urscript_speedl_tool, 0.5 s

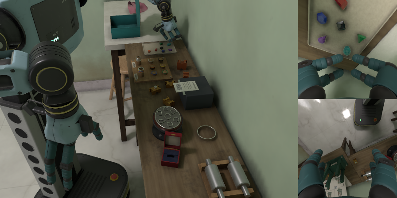R -159 453 359, 0 100 0, 32 0 95, 112, tips 19 -66 131, 19 66 131, -19 66 131, -19 -66 131. L 113 689 1322, 21 97 12, -53 0 85, 17, tips 19 17 109, 19 -16 109, -19 -16 109, -19 16 109. Base. Camera 717, -1 64 77, 100 1 0

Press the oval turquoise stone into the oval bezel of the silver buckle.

speedl(in_tool([0.000, 0.000, 0.000, 0.00, 0.00, 0.00]), a=5) # right
rq_move(0) # right
set_thumb([0.000, 0.000, 0.000]) # right
set_index([0.000, 0.000, 0.000]) # right
set_middle([0.000, 0.000, 0.000]) # right
set_ring([0.000, 0.000, 0.000]) # right
speedl(in_tool([-0.002, -0.002, 0.001, 0.00, 0.00, 0.00]), a=5) # left
rq_move(204) # left
set_thumb([0.000, 0.000, 0.000]) # left
set_index([0.000, 0.000, 0.000]) # left
set_middle([0.000, 0.000, 0.000]) # left
set_ring([0.000, 0.000, 0.000]) # left
set_base([0.000, 0.000, 0.000])
